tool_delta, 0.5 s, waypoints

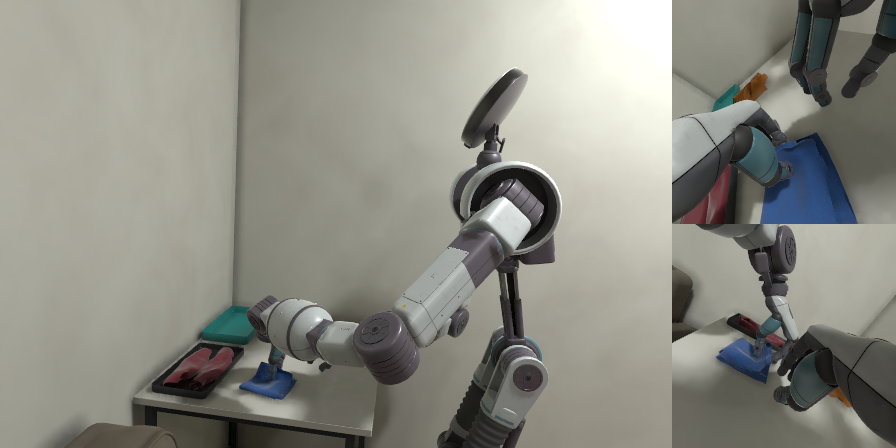R -19 631 1345, -45 88 14, -84 -47 28, 20, tips 21 38 154, 30 78 155, 6 78 154. L -156 671 1342, -9 100 -1, -12 -2 -99, 17, tips 21 -39 153, 30 -77 154, 6 -77 155. Base. Camera 704, 1 14 99, 100 -6 0

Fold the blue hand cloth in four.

R500500500500500500499t500500500i500500500m500500500 L500495500511506499509t500506500i500494500m500494500 B500500500
